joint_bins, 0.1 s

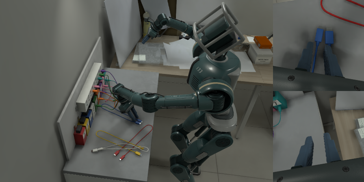R joints 35 78 -10 117 74 -87 28, 461 -409 260, 57 -1 -82, 0 -100 1, 22. L joints 82 7 -109 55 108 -102 -159, 451 104 16, -52 25 -82, 44 90 0, 22. Torso joints 383. Base. Camera 318 1189 1175, 9 -75 -65, -99 -13 2

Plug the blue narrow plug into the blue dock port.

128 128 128 128 128 128 128 51 128 129 128 131 128 128 130 51 128 128 128 128
